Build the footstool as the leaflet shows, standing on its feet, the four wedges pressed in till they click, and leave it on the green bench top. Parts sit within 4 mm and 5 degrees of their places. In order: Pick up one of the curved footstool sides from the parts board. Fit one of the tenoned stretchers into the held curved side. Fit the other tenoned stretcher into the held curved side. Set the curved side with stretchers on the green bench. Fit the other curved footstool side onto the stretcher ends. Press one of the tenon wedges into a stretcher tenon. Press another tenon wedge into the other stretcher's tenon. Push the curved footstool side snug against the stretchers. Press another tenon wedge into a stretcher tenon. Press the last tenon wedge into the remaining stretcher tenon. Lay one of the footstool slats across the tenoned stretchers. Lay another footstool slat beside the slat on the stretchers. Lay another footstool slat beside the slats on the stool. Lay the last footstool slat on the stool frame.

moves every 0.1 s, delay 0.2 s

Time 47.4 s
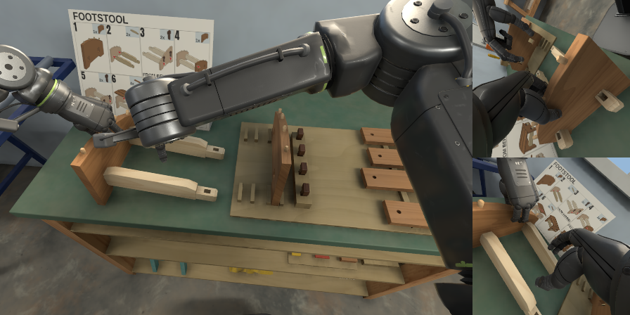C552 R467587330487599505473492596054t512506604i520573605m505573605r492535553l482533547e553530308 L430597343490596527402486513013t512476605i519450605m505450605r491464547l482464542e383556265 E496551

R538483504504478494500r500499501l500500501e547497492
R538484504504477494500l500500501
R538484504505477494500l500500501
R539486504505477494500
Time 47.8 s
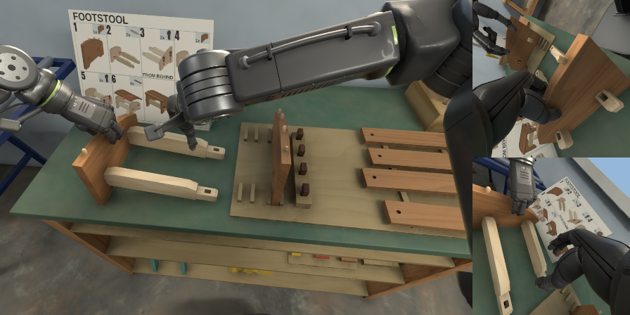C552 R480581332493599508449490585055t512505604i520573605m505573605r492534555l482533548e569526305 L431597343489596527402485513013t512476605i519451605m505450605r491464547l482464542e383556265 E496551

R540487504505478494500l501499501
R541488504505477493500
R542489505505477493500
R543491505505477493500
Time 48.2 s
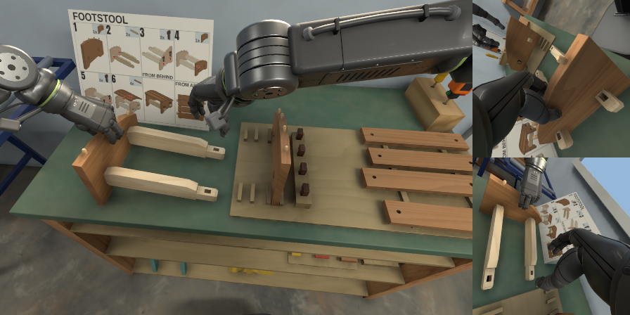C552 R493576334497599512427489568055t512505604i520573605m505573605r492534555l482533550e585525300 L431597343489596527402485513013t512476605i519451605m505450605r491464547l482464542e383556265 E496551

R544494505505477494500e530513485
R545498506505477494500e528515485
R546502507505478494500
R547509508505478493500
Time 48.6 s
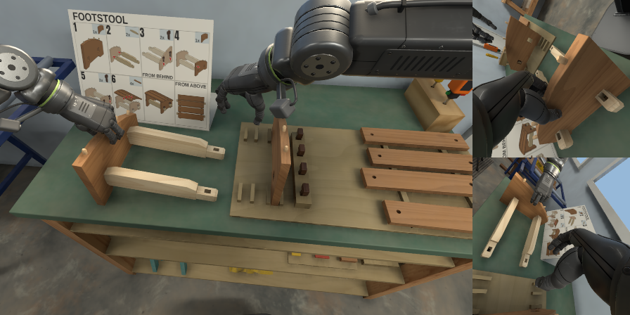C552 R508573336500598518412492546055t512505604i520573605m505573605r492534555l482532550e598527292 L431597343489596527402485513013t512476605i519451605m505450605r491464547l482464542e383556265 E496551

R546515509504478493500
R540518508504480494500
R531517507503484495500
R519512504
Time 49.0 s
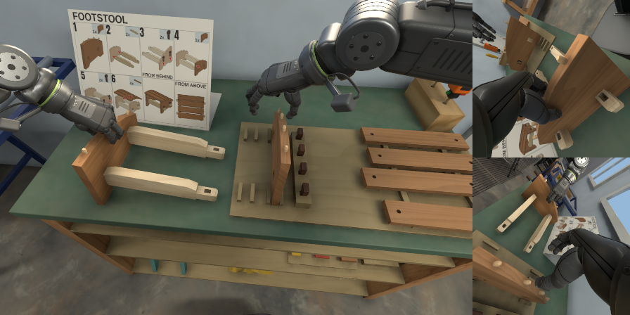C552 R523575340502597523403497522055t512505604i520573605m505573605r492534555l482532550e609533285 L431597343489596527402485513013t512476605i519451605m505450605r491464547l482464542e383556265 E496551

R508506501501495498500
hold
hold
hold
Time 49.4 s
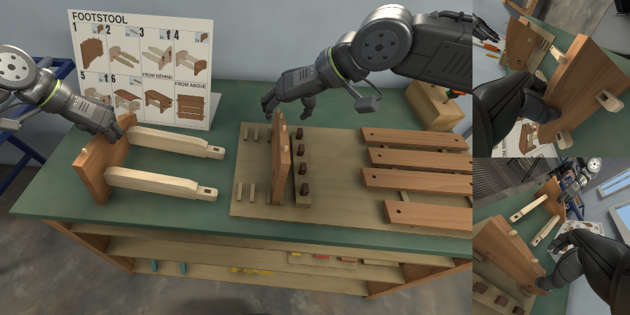C552 R529579342502597526401499511055t512505604i520573605m505573605r492534555l482532550e612537283 L431597343489596527402485513013t512476605i519451605m505450605r491464547l482464542e383556265 E496551

hold
hold
hold
R498500498
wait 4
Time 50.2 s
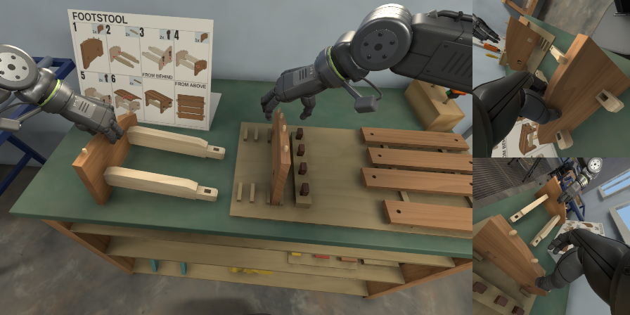C552 R529579342502597526401500511055t512505604i520573605m505573605r492534555l482532550e612537283 L431597343489596527402485513013t512476605i519451605m505450605r491464547l482464542e383556265 E496551

R499510497t500506500i500495500m500495500 Lt502489497i500506498m500504498
R499521497 L500499498t500499500i500501500m500501500
R499530498t500505500i500495500m500495500e492511511 L501490497t500501500i500499500m500499500e510496516
R499532498t500505500i500495500m500495500 L503481497t500501500i499498500m500498500e509491516
R499529498i500495500m500495500 L504473497t500501500i499498500m500498500e509485517
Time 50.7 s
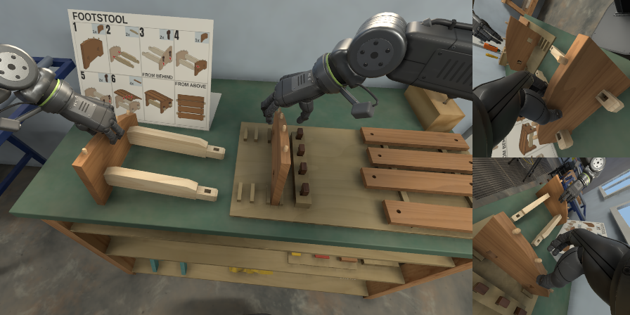C552 R529583342502597526401500511046t512510604i520569605m505569606r492534555l482532550e612538283 L431597343489596527402485513015t512477605i519450606m505450606r491464547l482464542e383555265 E496551

R500524497t500504500i500495500m500495500 L505470498t500502500i500497500m500497500e509483518
R500517497t500504500i500495500m500495500 L505469498t500507500i500491500m500491500r500501503l500501503e511481517
R500512497t500504500i500495500m500494500 L505470498t501509500i501488500m500488500e511480517
Rt500504500i500495500m500494500 L503479498t501506500r500502506l501503504
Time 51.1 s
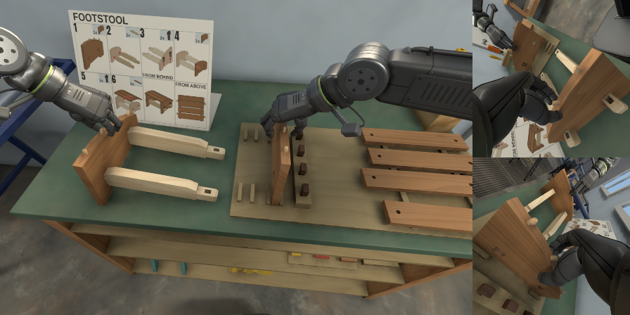C552 R529592342502597526401500511035t512515604i520563605m505563606r492534555l482532550e612541284 L432589343489596527402485513020t512479605i518447606m505446606r491464547l482464543e383551266 E496551

Rt500504500i500495500m500494500 Lr500500503l501501504
R499501498t500504500i500495500m500494500 L500496498m501499500r500500503l500500503
Rt500504500i500495500m500494500 Li501500500r500500502l500500502
Rt500504500i500494500m500494500
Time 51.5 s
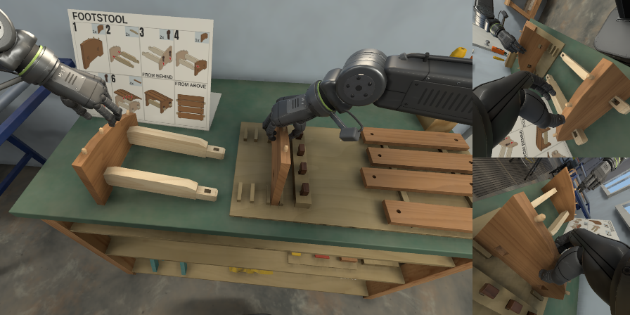C552 R529594342502597526401500511024t513519604i520556605m505555606r492534555l482532550e612542284 L433581343489596527402485513038t513486605i519436606m505436606r491465552l482467548e383545266 E496551

Rt500505500i500494500m500494500 Lr500500501
Rt500499500i500494500m500499499 Lr500500501l500500501
Rt500501500i500497500m500498499
Rt501510498i499497499m500495498
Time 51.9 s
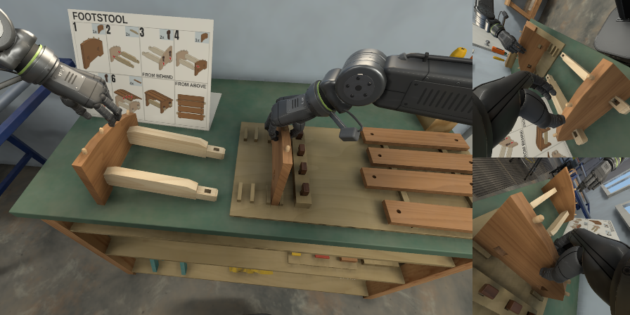C552 R529594342502597526401500511015t513522605i520550606m505550606r492534555l482532550e612542284 L433581343489596527402485513039t513487605i520436606m506436606r491466554l482467549e383545266 E496551

Rt502518495i499494497m500492497r500500498l500500498 Lr500501501
Rt502522492i498491496m500490495 Ll501500500
Rt502521493r500500497l501500498
Ri498490496m499488495l501501498
Rr500500498
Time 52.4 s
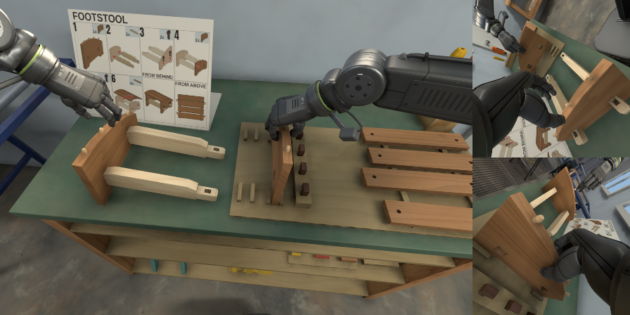C552 R529594342502597526401500511013t513524604i520549605m506549605r492534553l482532548e612542284 L433581343489596527402485513039t513487605i520436606m506436606r491466556l482467550e383545266 E496551

Rr500500498l500500498
hold
Rr500500498l500500498 Li500499500m500500499
Lt500505500i498492501m499508496
Lt500514500i496484500m499520483
Ri499491497r500501498l500501499 Lt500520499i495480499m499525468
Lt500519498i494484497m500517465
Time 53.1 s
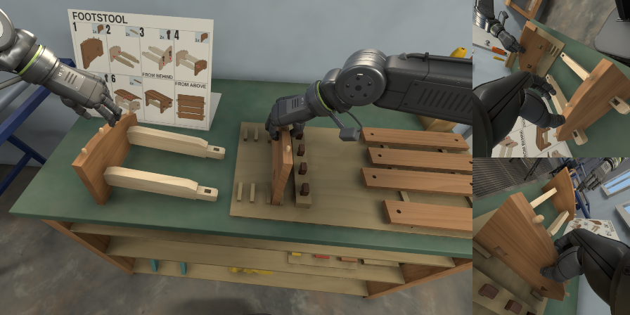C552 R529594342502597526401500511012t513523605i519549605m506548606r492533550l482533544e612542284 L433581343489596527402485513040t513487605i520433606m505438604r491467556l482467550e383545266 E496551

Li498491498m500507477
Li498498499m501502492
Li499498499m501501496
Rm498489494r499501499l500501499
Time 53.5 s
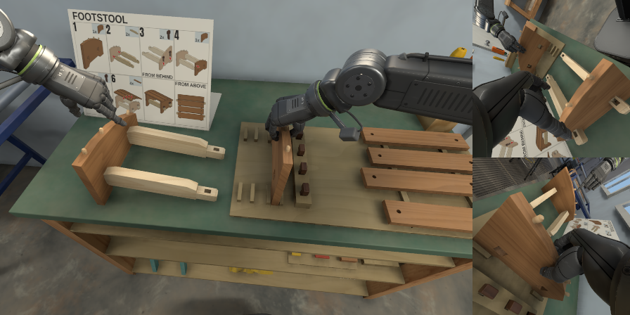C552 R529594342502597526401500511012t513523605i520549605m506548606r492534548l482534543e612542284 L433581343489596527402485513059t512509604i514413605m505463566r491467556l482467550e383545266 E496551

R500497498 L505499497500498499500t500495501i499504501
R500492498 L514497495499494498500t500489501i500510501
R499483498 L528496492498489497500t500487501i500514501
R499474498 L543497488497484495500t500496501i500505501
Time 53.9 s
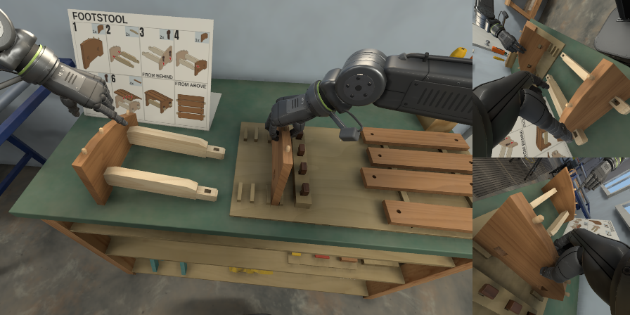C552 R529594342502597526401500511012t513523605i520549605m504548606r491535547l482535543e612542284 L434581343489596527402485513059t513509604i513412604m506464563r491467556l482467550e383545266 E496551

R504463500501502500500 L553499485496480494500t500489501i500510501m500500498r500500498l500500499
R512454505502505500500e496486502 L558501483495478493500t500496500i500503500m500499500r500499500l500501500e515497522
R524452510503508500500e500487497 L560503483495477492500t500499499e517495525
R537457514503510500500e503490494 L560505483495477492500i500497499m500500501r500500501l500500501
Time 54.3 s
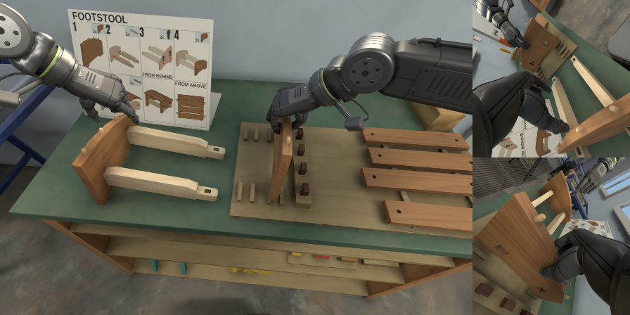C552 R529586342503597526401500511012t513523605i520549606m504548605r491535547l482535543e613540283 L445580340489597522401490497042t513498605i513424606m506464562r492467555l482467550e384544268 E496551

R547466516502510500500e507498491 L560506484495477492500t500495500i500507500m500500499r500500499l500499500
R555475516502510500500e508501490 L560508484495477492500t500499500i500499500m499500500r500501500
R559484515501510500500 L559509485496477492500i500499500
R562492514500509500500t500521493m501490495r500501500 L558510485496477492500m500500501
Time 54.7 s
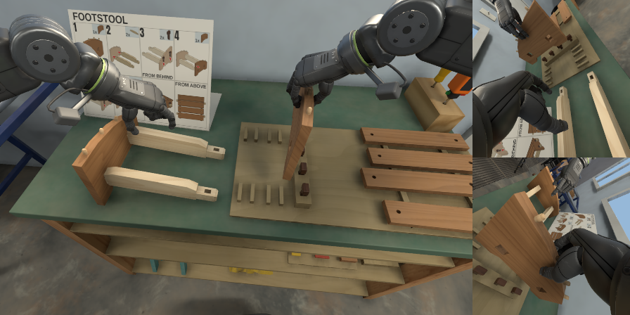C552 R540572347505596528402499521012t513523605i520549606m504548605r491535547l482535543e616536278 L465582335492599514404496471037t513495605i513428605m506463562r492466556l482467550e388542273 E496551

R563497513499509500500 L558510486496477492500i500499500
R564501512499508499500 L557512487496477492500r500499500
R564505511498508499500 L556513487496477492500
R564508510498507499500 L556514488496477492500
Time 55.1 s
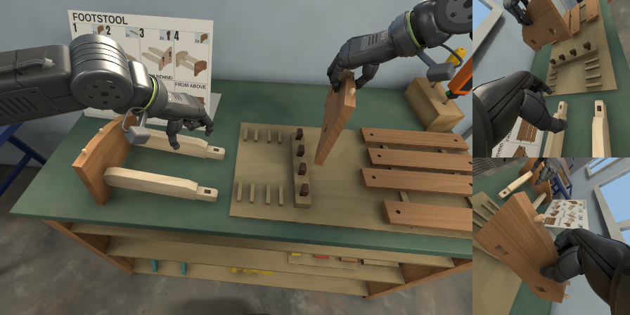C552 R560569352507596528405498531012t513523605i520549606m505548605r491536547l482535543e621539270 L484585330497600507415501447037t513495605i513427605m505463562r492467556l482467550e396540282 E496551

R563509509498507500500e498503504 L555514488496477492500
R563510508499506500500 L554516488496477492500
R558508506499506499500 L553517489496477492500e554515528
R548507504 L552519489496477493500
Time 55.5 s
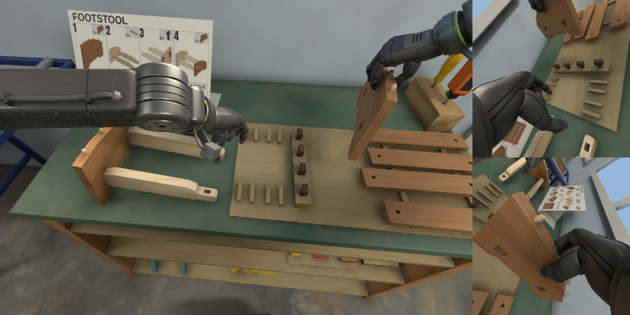C552 R582571356509596525408499539012t513523605i520549606m505548605r491536547l482535543e624542265 L503589327504600502432504427038t513495605i513426605m505463563r492466556l482467550e410541293 E496551

R533504502500503499500 L551520489496477493500
R517502500 L550521489496477492500e559514516
R506500498e492497518 L549523489496476492500e560507511
L547525490496476492500e560509508
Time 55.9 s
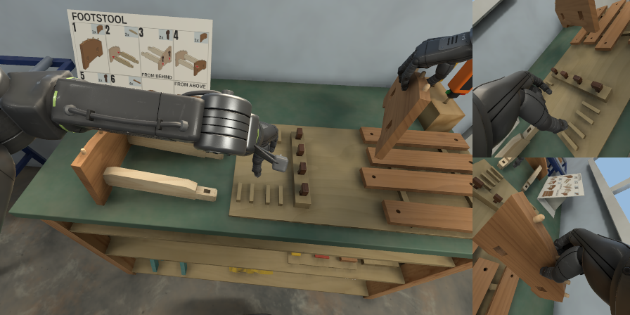C552 R599573358510597523410499543012t513523605i520549606m505548605r491536547l482535543e625543263 L520595323511599499454504411038t513495605i513426605m505463563r492466556l482467550e428545301 E496551

L542523491496479493500
L534521491497483494500
L523516493498488496500
L512509495499493498500
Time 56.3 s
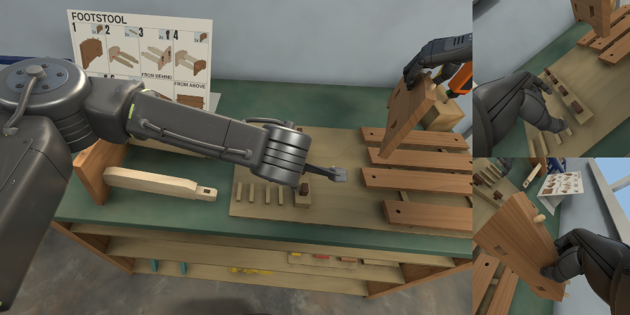C552 R601573358511597524410499544012t513523605i520549606m505548605r491536547l482535543e625543263 L537602321520598498479502402038t513495605i513426605m505463563r492466556l482467550e448547305 E496551

L504504497
hold
hold
L498508498t500498500i500502500
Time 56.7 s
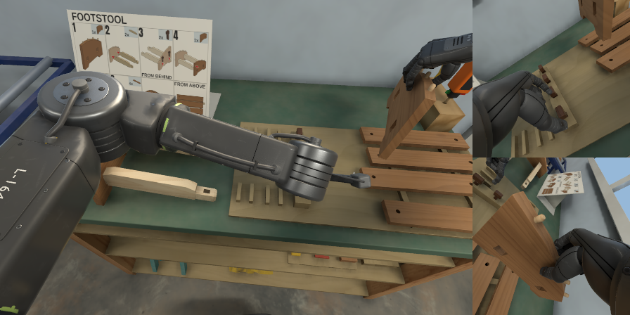C552 R601573358511597524410499544012t513523605i520549606m505548605r491536547l482535543e625543263 L543606319524597498490500401038t513495605i513426605m505463563r492466556l482467550e455551304 E496551

L497515498t500496500i500504500
L496520498500500499500t500496500i500504500
L497519498t500496500i500505500
L498516498t500496500i500505500
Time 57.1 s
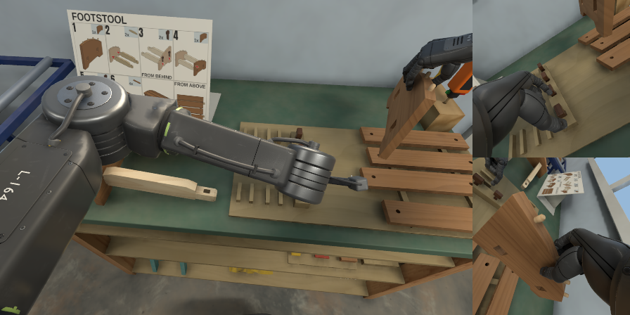C552 R601573358511597524410499544012t513523605i520549606m505548605r491536547l482535543e625543263 L542609319524597498490500401034t513493605i513429605m505463563r492466556l482467550e455552304 E496551

L499511498t500496500i500505500e500508499
L499506498t500496500i500505500e499502500
Lt500496500i500505500e499501500
Lt500496500i500505500
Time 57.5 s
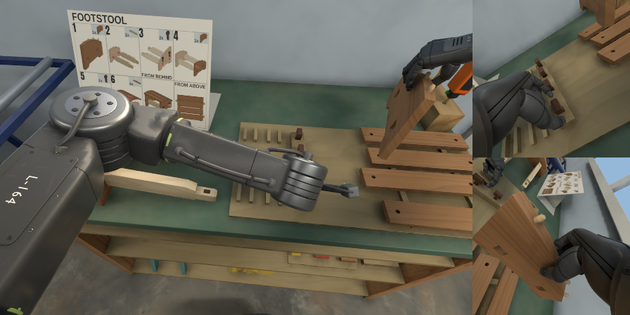C552 R601574358511597524410499544012t513523605i520549606m505548605r491536547l482535543e625543262 L542614319525597498490500401026t513488605i513435605m505463563r492466556l482467550e455556304 E496551

Lt500496500i500505500
Lt500496500i500506500
Lt500495500i500506500
Lt500495500i500506500
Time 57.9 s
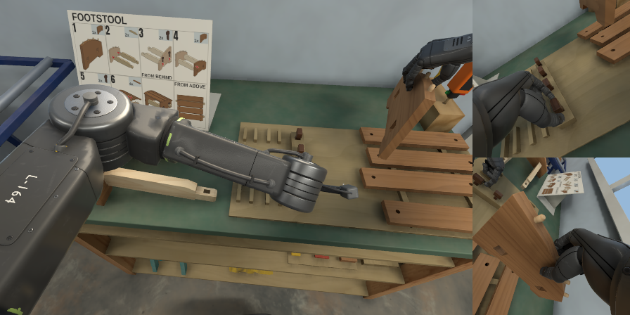C552 R601574358511597524410499544012t513523605i520549606m505548605r491536547l482535543e625543263 L542614319525597498490500401019t513483605i513441606m505463563r492466556l482467550e455555304 E496551

Lt500495500i501506500
Lt500499499i500503499
Lt500493498i501508497m500500499r500500499
Lt501486496i502513495m500500497r500500497l500500498
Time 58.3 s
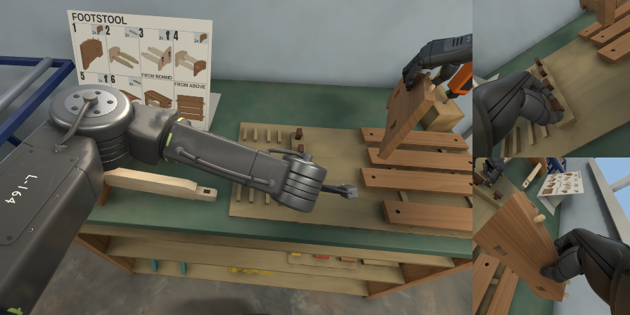C552 R601574358511597524410499544012t513523605i520549606m505548605r491536547l482535543e625543263 L542614319525597498490500401013t513480605i513446606m505463563r492466556l482467550e455555304 E496551

Lt501482495i502516494l501500498
Lm500500497l501500498
Lm500500497r500500498l501500498
Li503515495r500500498
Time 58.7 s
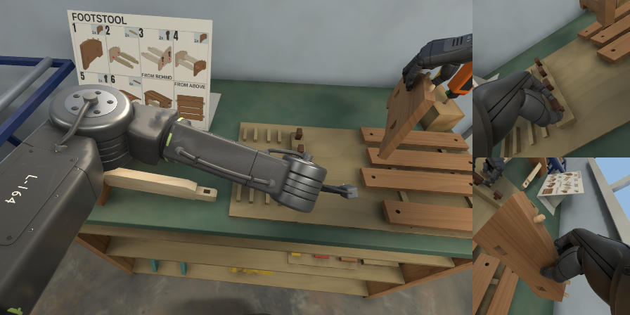C552 R601574358511597524410499544012t513523605i520549606m505548605r491536547l482535543e625543263 L542614319525597498490500401011t513479604i513448605m505463560r492466553l482467548e455555304 E496551

Lm500500497r500500498l500500498
L499498498
L499492498t502484496m500500498r500500498l500500498
L499483498m500500498r500500498e497489501
L499474497e499477501
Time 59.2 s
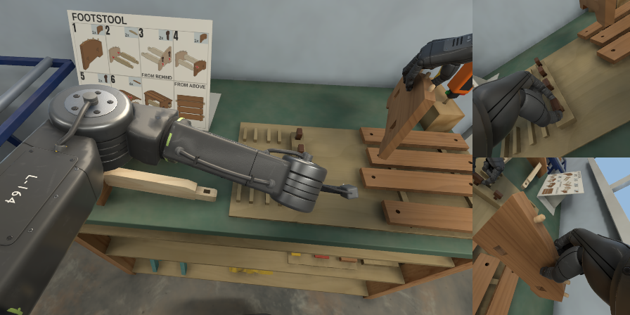C552 R601574358511597524410499544012t513523605i520549606m505548605r491536547l482535543e625543263 L542614319525597498490500401011t512478604i514447605m506463556r492466551l482467546e455555304 E496551

L499467497m500500498r500499498l500499499e498471500
L499461498e499461498
L492457502e493452495
L481451509501500501500e481448492
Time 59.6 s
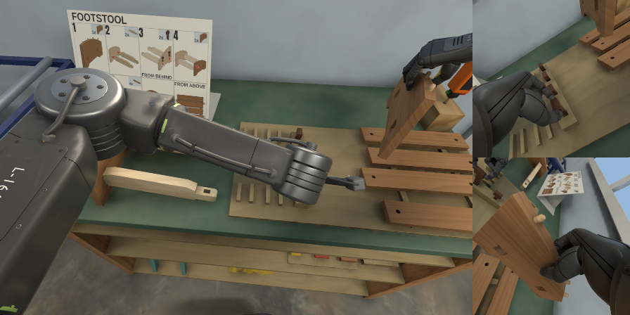C552 R601574358511597524410499544012t513523605i520549606m505548605r491536547l482535543e625543262 L542607319525597498490501401011t513478604i514447605m506463554r492466549l482466544e455548304 E496551

L469448516e467457491
L460449521e457468490
L454453523
L451457524501501501500t503484495m500499499r499499499l500499499
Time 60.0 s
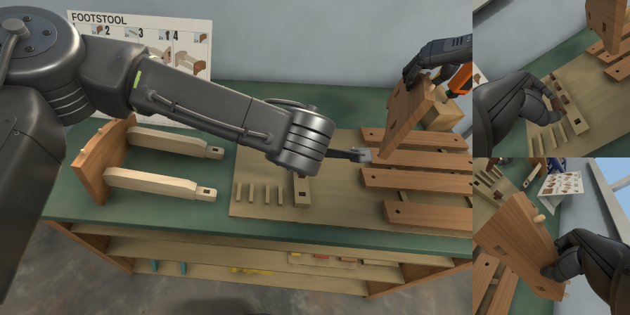C552 R600574358511597524410499544012t513523605i520549606m505548605r491536547l482535543e625543263 L537591322524597499490501401011t513478604i514447605m506463553r492465548l482466544e450531302 E496551

L448460524
L446463525
L445465525501500501500e456498485
L443468525e459500484
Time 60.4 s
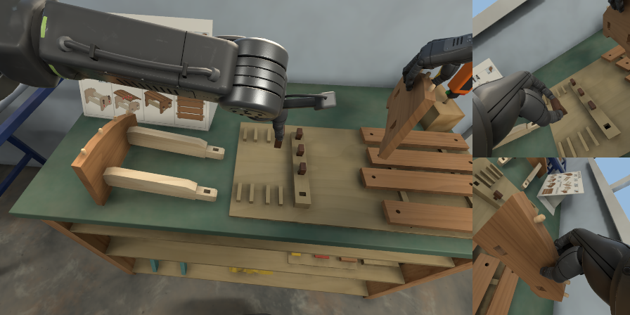C552 R601574358511597524410499544012t513523605i520549606m505548605r491536547l482535543e625543263 L522576331524597500489502401011t513478604i514447605m506462552r491465547l482465543e433523298 E496551

Rt500521493m499489494 L442470525e462503484
L441472525e466507485
L439475525501500501500e469510486
L438478525e473512487
